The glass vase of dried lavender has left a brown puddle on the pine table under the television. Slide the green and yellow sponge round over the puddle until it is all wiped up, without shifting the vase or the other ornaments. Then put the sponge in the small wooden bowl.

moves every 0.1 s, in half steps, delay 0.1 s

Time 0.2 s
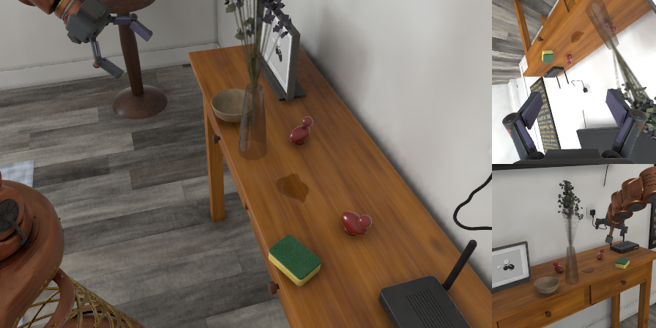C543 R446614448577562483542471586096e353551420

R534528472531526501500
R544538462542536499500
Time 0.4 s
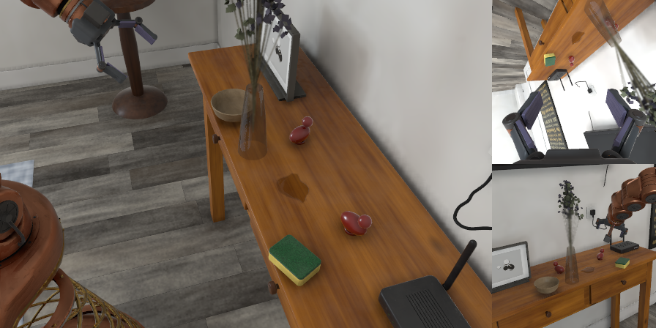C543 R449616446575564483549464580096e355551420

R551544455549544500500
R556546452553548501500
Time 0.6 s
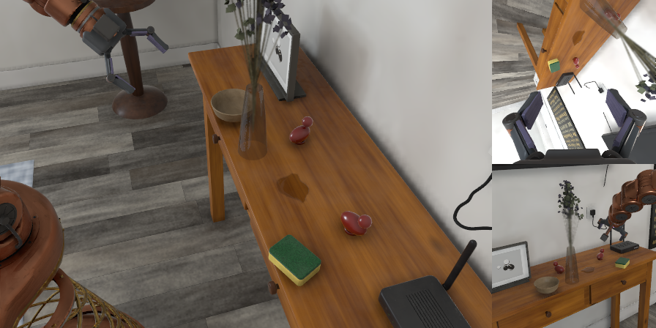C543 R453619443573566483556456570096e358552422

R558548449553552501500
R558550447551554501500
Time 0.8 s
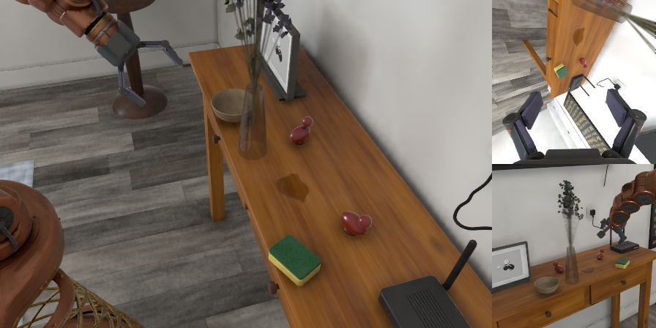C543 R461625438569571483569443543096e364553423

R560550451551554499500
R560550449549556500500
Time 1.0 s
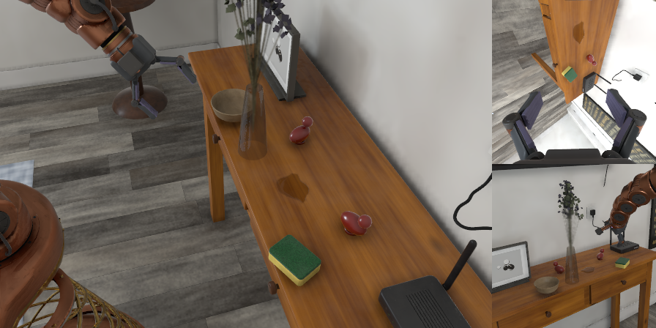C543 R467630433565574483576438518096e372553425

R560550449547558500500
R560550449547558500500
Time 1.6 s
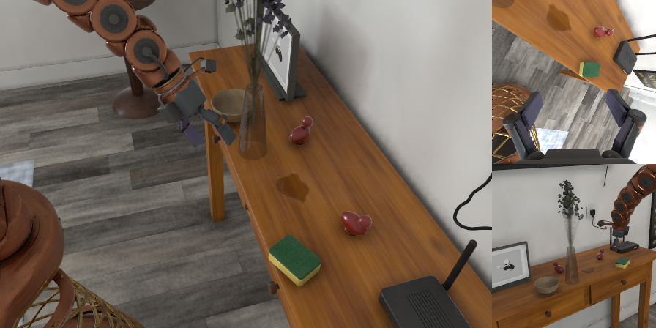C543 R485644419554583483566447446096e402555424

R558550451538564499500
R560550451536564500500
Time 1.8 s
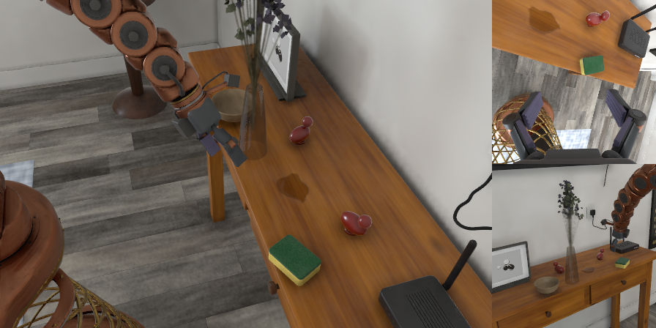C543 R493651413548586484546459421096e412557423

R558552449535564500500
R558552449533566500500
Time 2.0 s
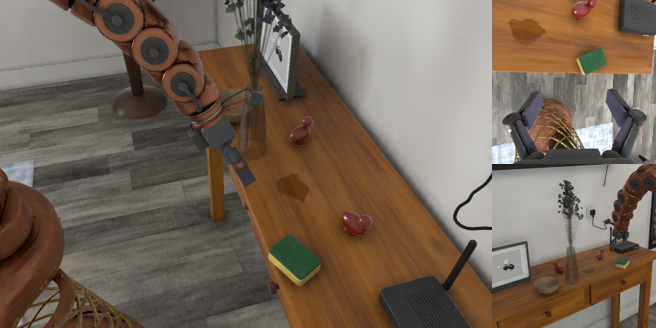C543 R500656407544588484526470408096e422559420

R558550449531566501500
R560552451531568501500
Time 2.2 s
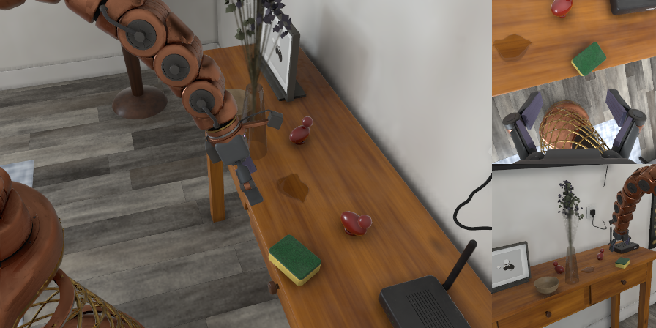C543 R505659404541590484509478403096e432563418

R557548455529566501500
R551546457524562500500
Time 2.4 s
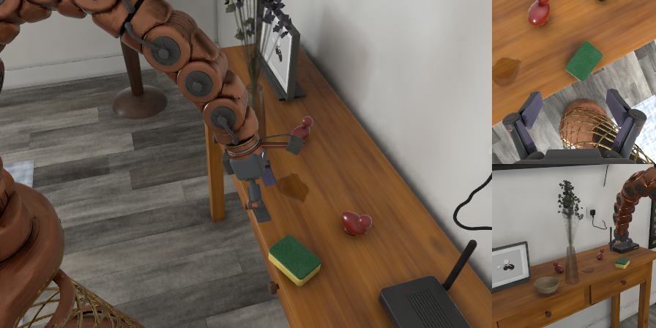C543 R513666397534593484478491403096e442567415

R542538464518554501500
R534534474516546499500
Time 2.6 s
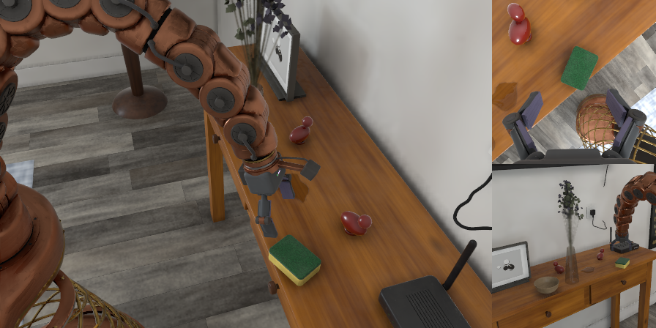C543 R519670392530594484457498410096e450572412

R524524484512536498500
R513518492508526499500
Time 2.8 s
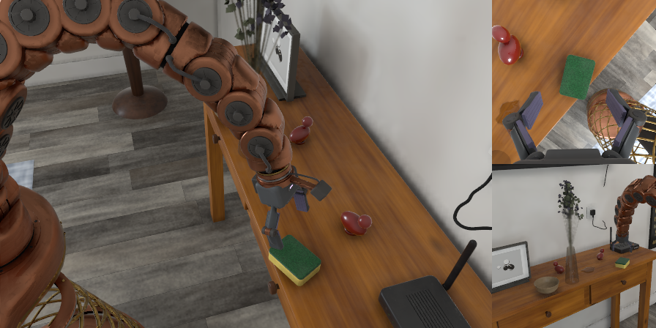C543 R523673389528595485446502416096e455576410

R502510502504516499500
R493502509
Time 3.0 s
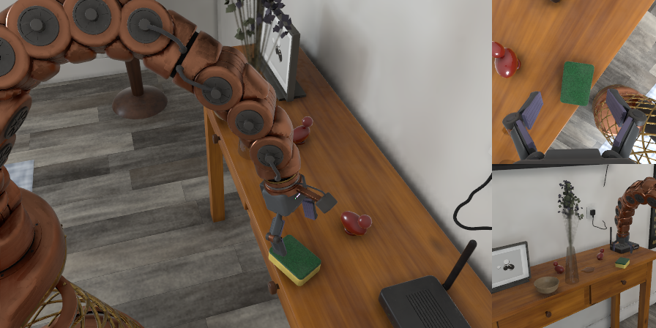C543 R526675387526595485438505422096e457578410

hold
R498502500
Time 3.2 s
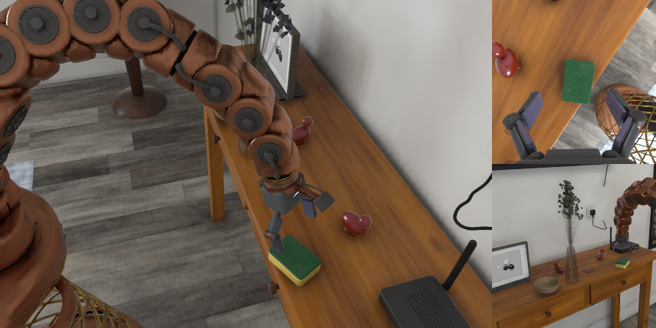C543 R525675388526595485436505424096e456578410

hold
hold
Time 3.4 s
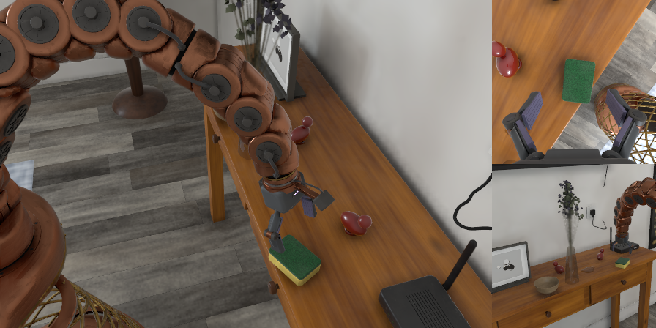C543 R525675388526595485436505424096e457578410

hold
R496502499
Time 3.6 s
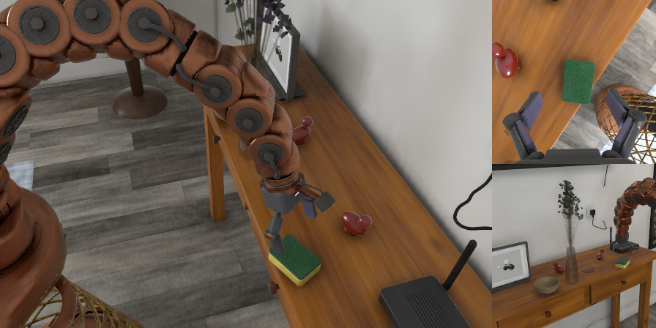C543 R525676388526595485436505424096e457579410

hold
hold
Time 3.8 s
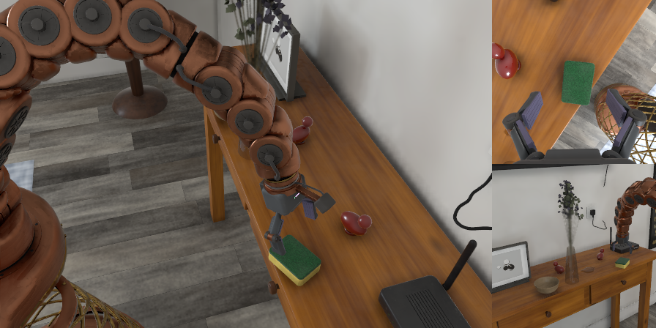C543 R525676387526595485436505424096e457579410

R494500503500500500500
hold
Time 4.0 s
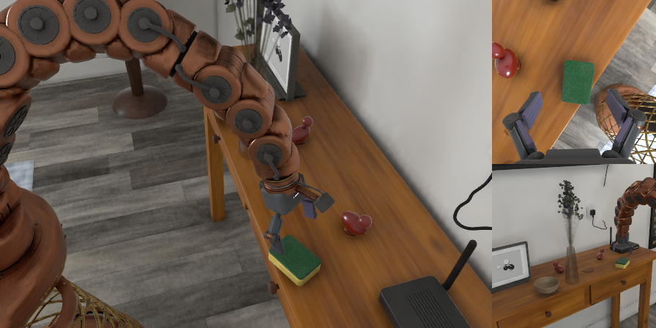C543 R525676387526595485436505424096e456578410

hold
R494524499500506500488
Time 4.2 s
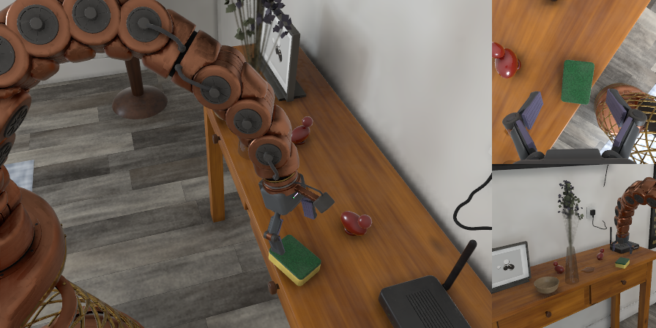C543 R525676387526595485436505424096e456578410

R492544499500510500500
R494556499500510500500
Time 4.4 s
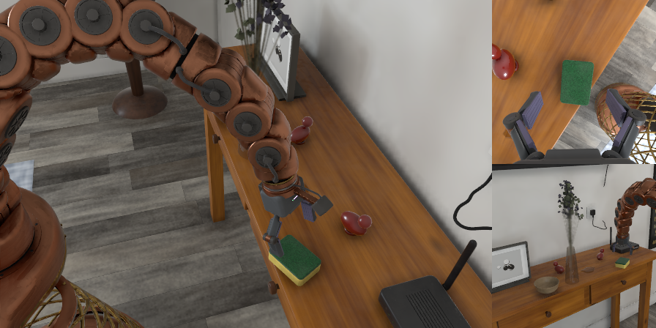C543 R525679387525595484434505425094e457579410

R497554496500508500500
R500550498500506500500
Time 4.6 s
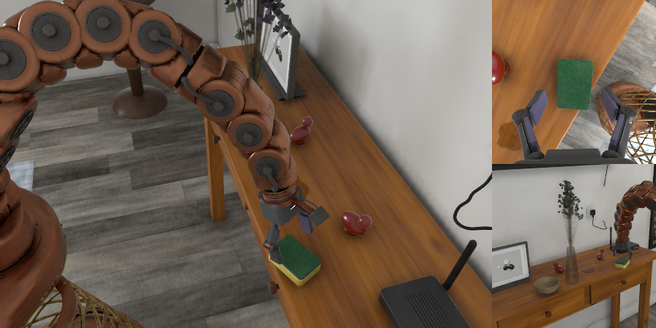C543 R524685387524596483431505428084e459583411

R502544498
R500534498
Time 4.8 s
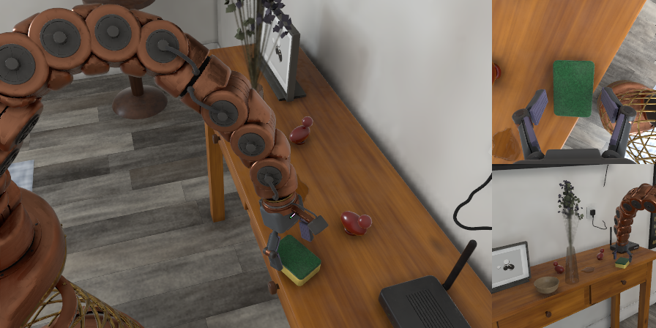C543 R525690386524596483429505429084e461587411

R500524498
R498512498e527534471
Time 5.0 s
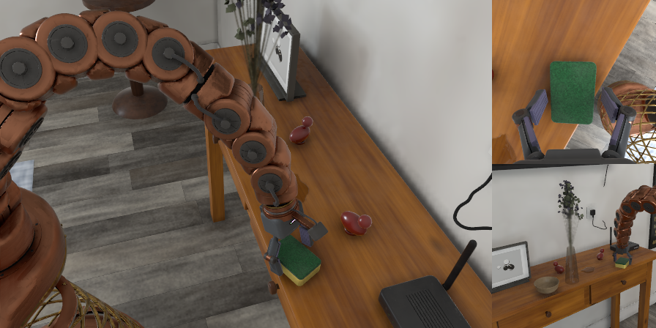C543 R525693386524596483429505429084e462589410

R498504500
hold
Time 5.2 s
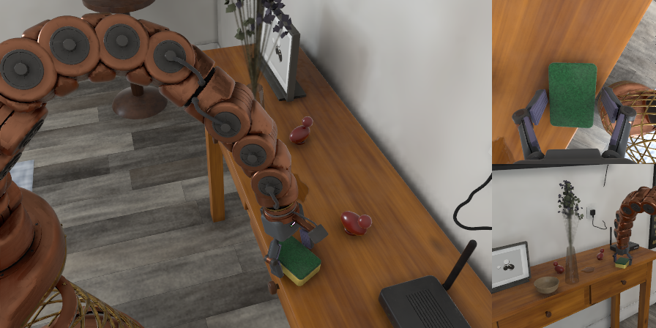C543 R525694385524596483429505429084e463591410

hold
hold
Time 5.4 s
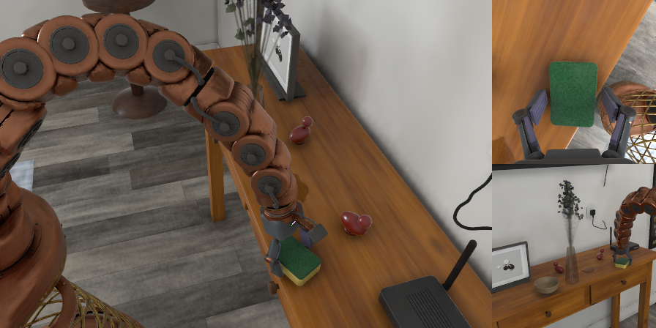C543 R525694386524596483430505429084e462591411

hold
hold
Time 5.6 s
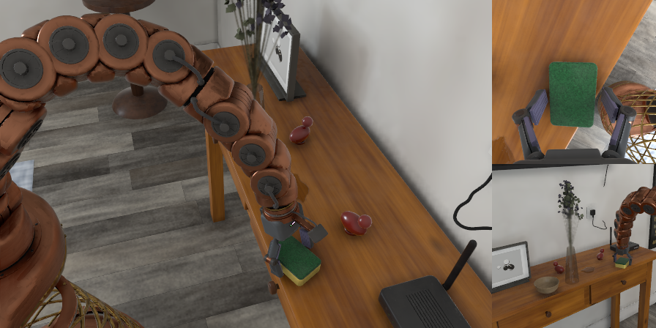C543 R525694386524596483430505429084e462591411

R496502503
hold
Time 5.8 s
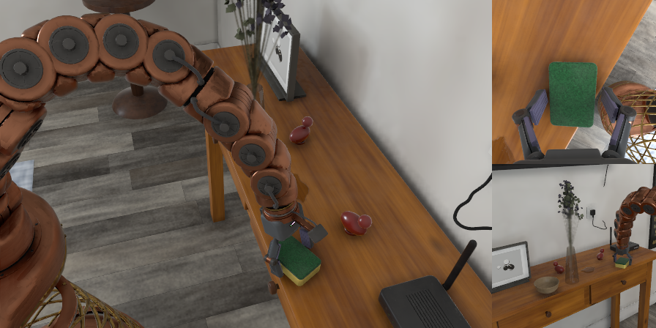C543 R525694386524596483430505429084e462591411

hold
hold
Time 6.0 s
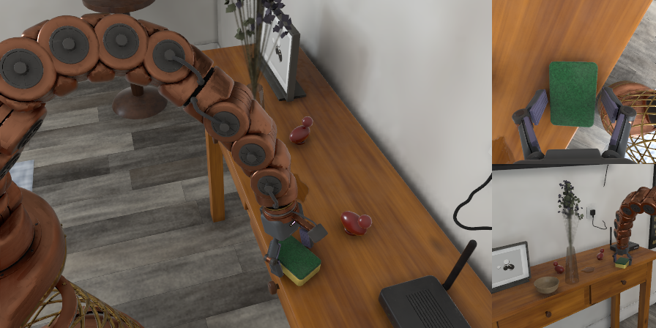C543 R525694386524596483430505429084e462591411

R496502501500500500460
R496502501500500500460
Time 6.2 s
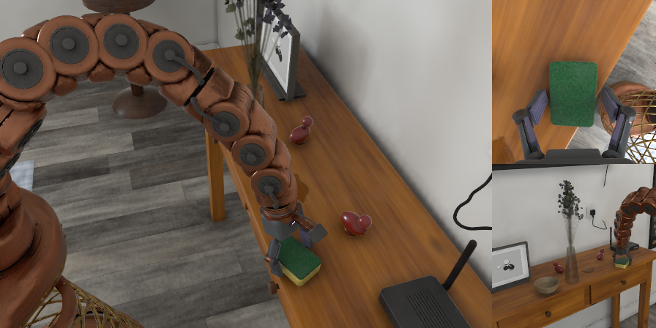C543 R525694386524596483430505429084e462591411

R496502501500500500460
R496502503500500500462
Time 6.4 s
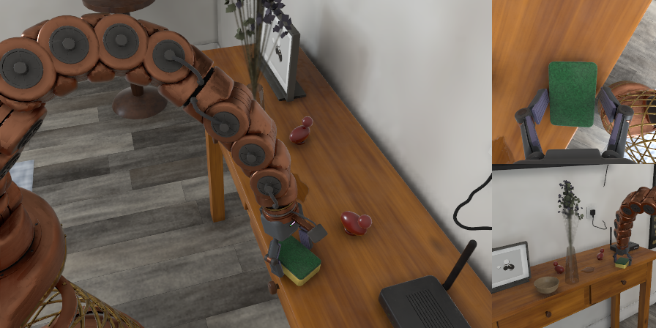C543 R525694386524596483429505429077e462591411

hold
hold
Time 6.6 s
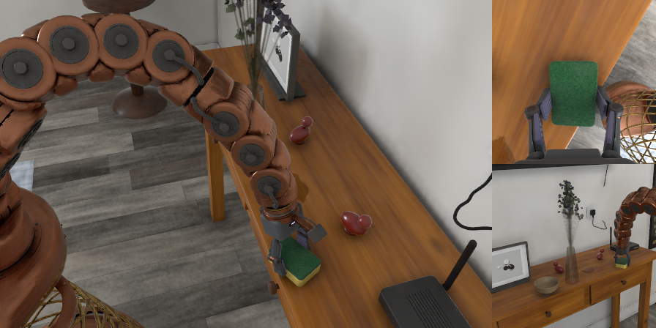C543 R525694386524596483429505429065e462591411

hold
hold
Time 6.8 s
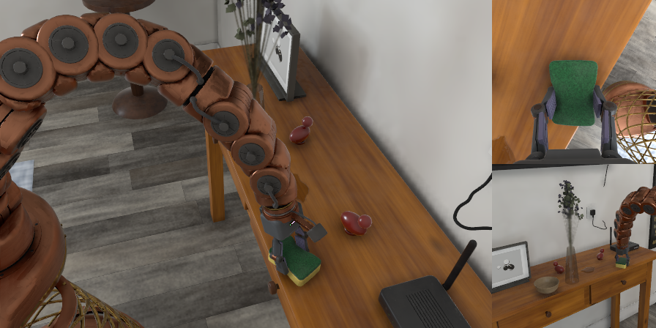C543 R525694386524596483429505429050e462591411

hold
hold
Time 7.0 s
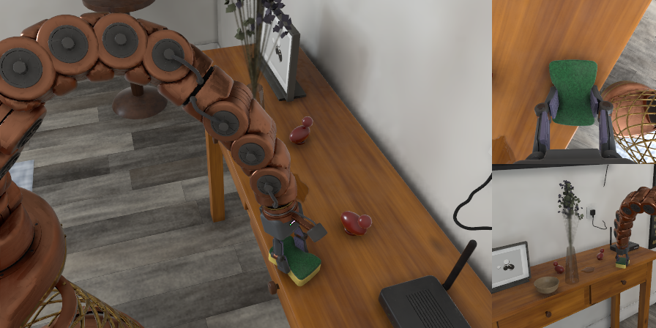C543 R525693386524596483429505429046e462591411

R495494505500496500500
R492478512500488502496
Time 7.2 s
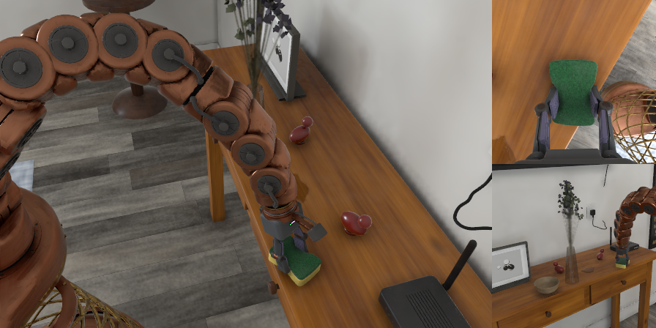C543 R525693386524596483430505429045e462591411

R490468524501480504500
R492468534501474504500
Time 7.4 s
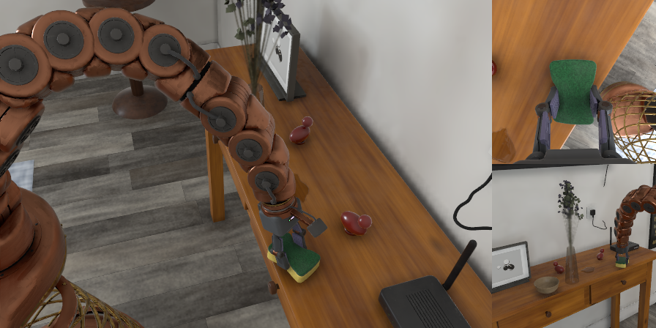C543 R524691387525596484432505427044e461589411

R493476542501470506500
R496486545501466506500
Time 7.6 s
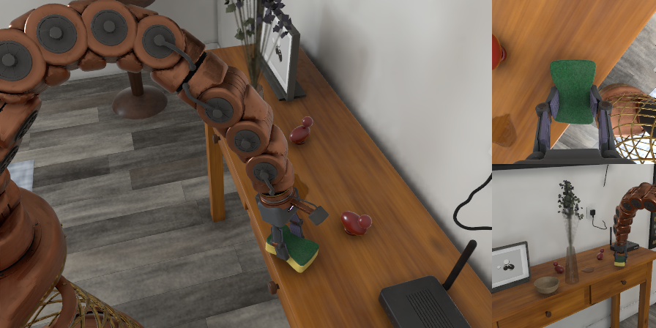C543 R523687391525596487441504419044e459585412

R498494547501466504500
R496498545500466502500
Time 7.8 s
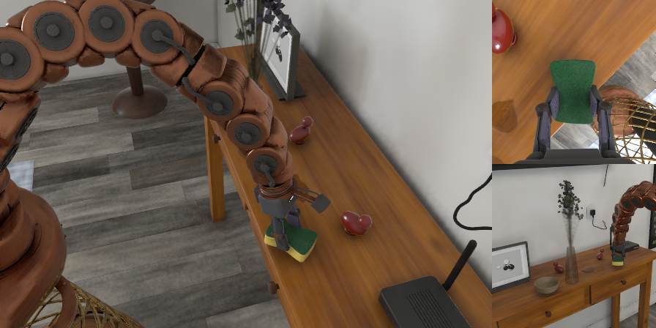C543 R523686396524597491452503412044e459583413

R496498547502464502500
R496500547502464502500
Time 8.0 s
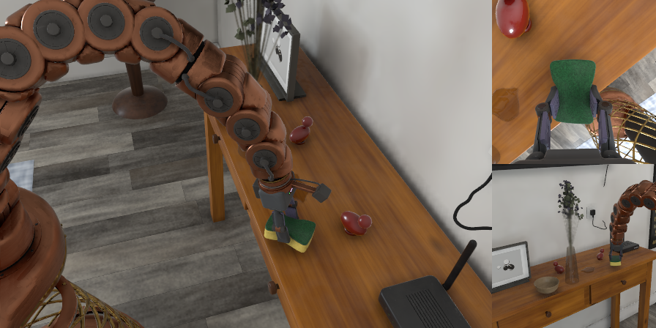C543 R523685401524597494463503407044e459583414

R496502545502466502500
R494504546500464502500
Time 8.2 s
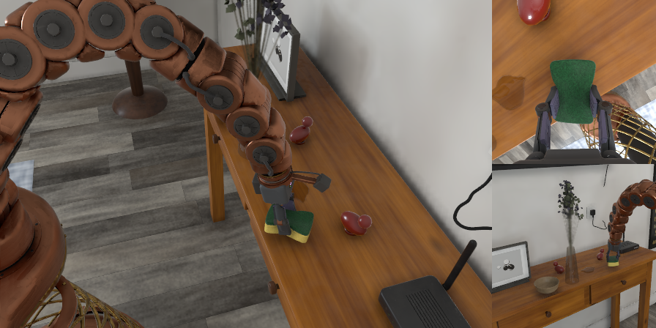C543 R523685406524597498475504403044e459582414

R494504546502464502500
R494504548502466500500
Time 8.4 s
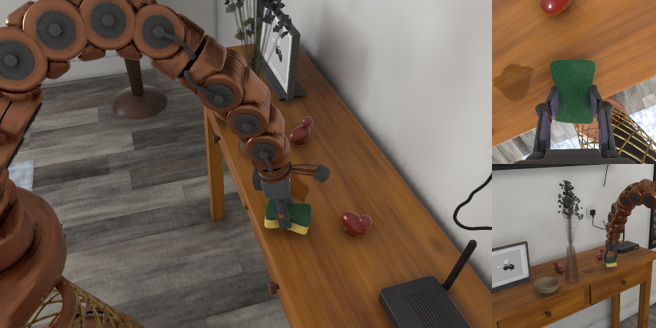C543 R523685410524597501488504401044e459581415

R494504546502466500500
R494504546502464498500
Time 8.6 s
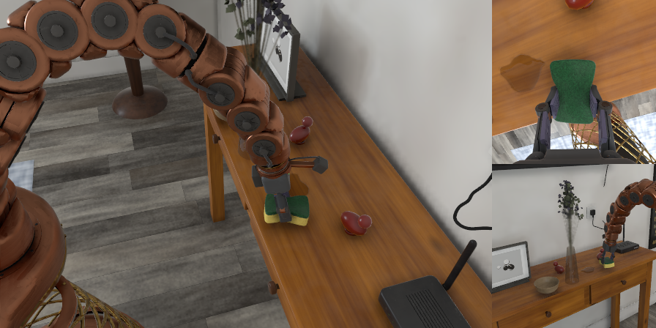C543 R522686414524597504498504400044e459581415

R494504546502464498500
R494504546504466497500
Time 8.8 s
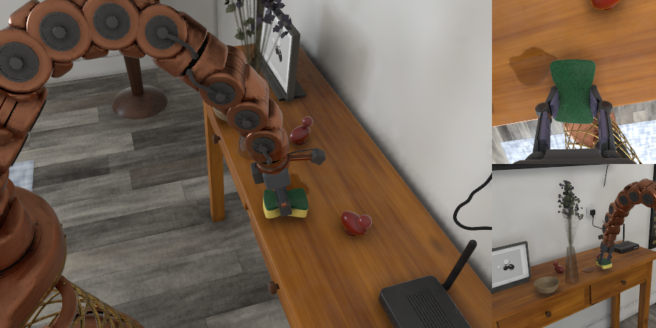C543 R522686419523597507511505401044e460581416

R493504544504466497500
R495502541503468495500
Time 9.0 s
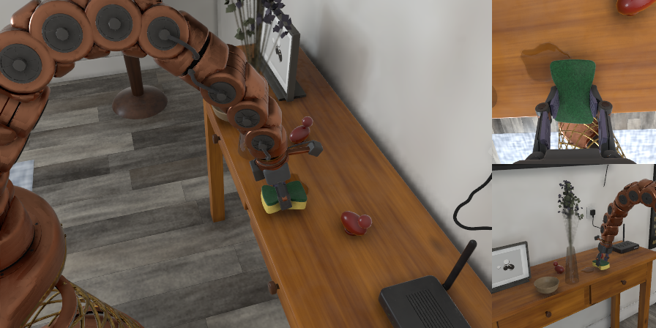C543 R521686423523597511523505403044e460581416

R496502537501472496500
R495504529501476496500
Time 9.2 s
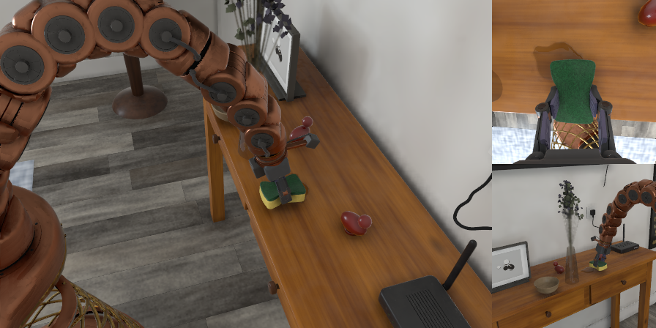C543 R521687428523596514535506406044e461581416

R496504523501482496500
R497502517502486498500
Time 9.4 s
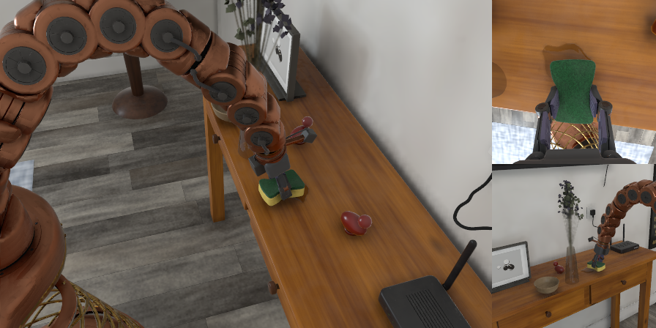C543 R521687432523596517545505411044e461581416

R496502513502490500500
R497502505502496500500
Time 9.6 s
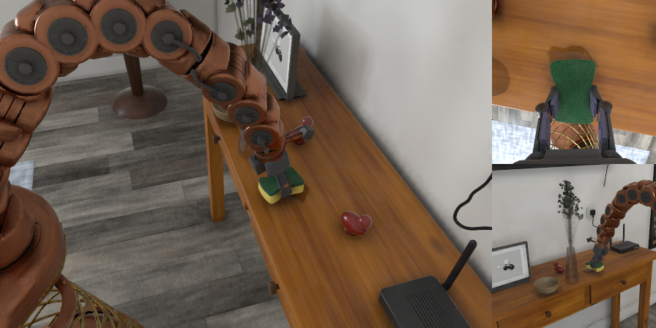C543 R521687434523596518549505413044e462581416

hold
hold
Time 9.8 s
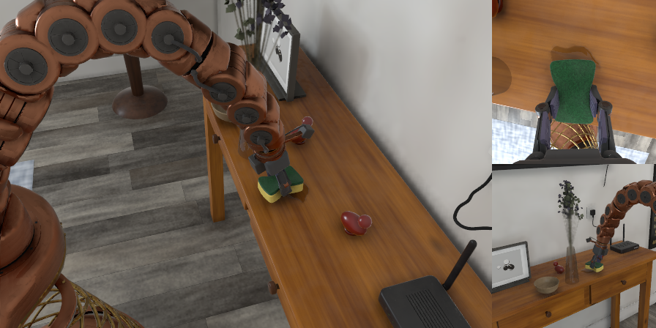C543 R520687434523596519550505413044e462581416

hold
hold
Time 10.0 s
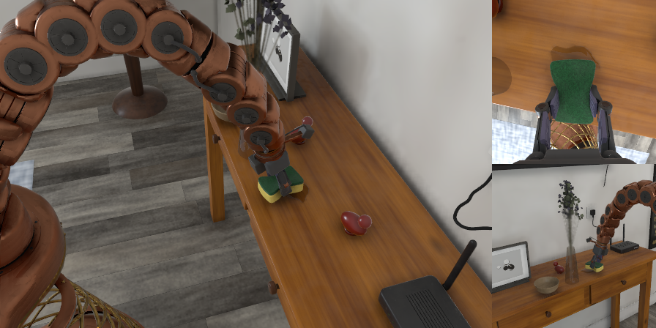C543 R520687434523596519550505413044e462581415

R499500496
hold
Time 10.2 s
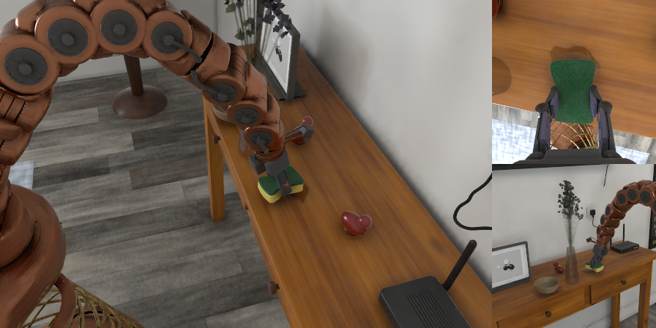C543 R520687434523596519550505413044e463581415

hold
hold
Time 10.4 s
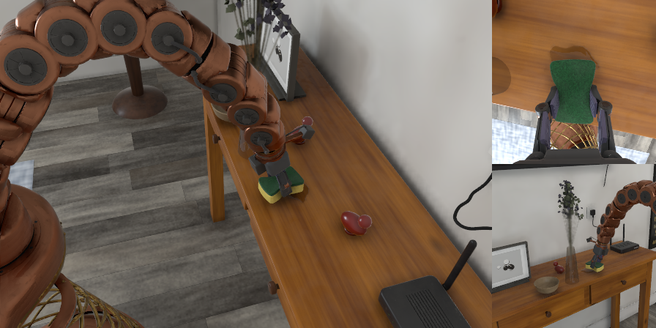C543 R521687434523596519550505413044e463581415

R501514516
R502530534
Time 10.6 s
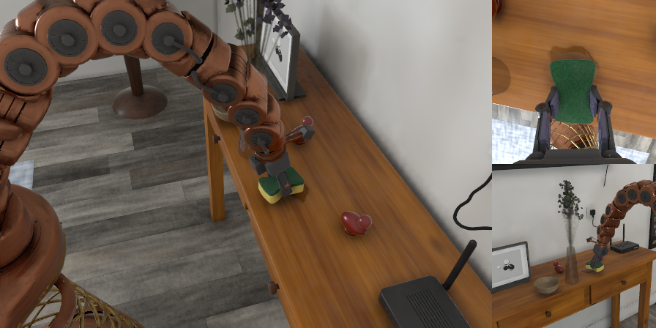C543 R521687434523596519550505413044e463581415

R502534548
R506524556
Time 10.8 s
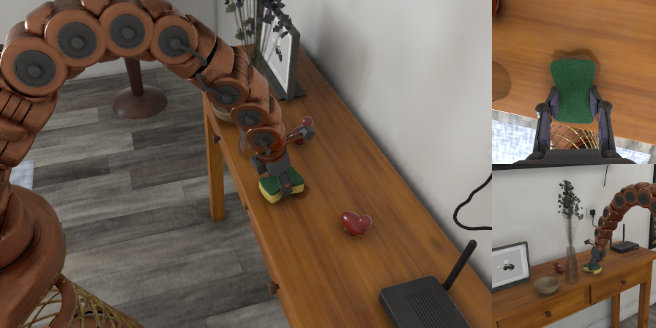C543 R521691438522596519549506413044e464584417

R516510558
R529504550
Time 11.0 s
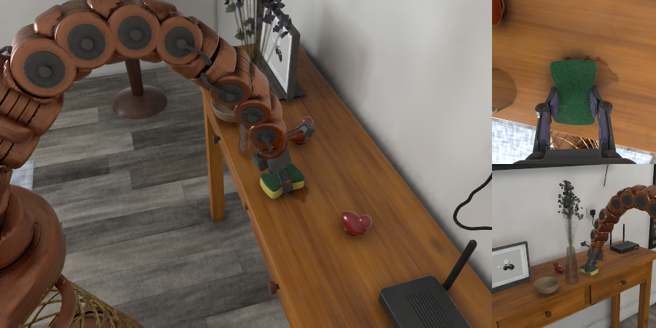C543 R523693444522596519550505413044e465587422

R545504523
R554504495
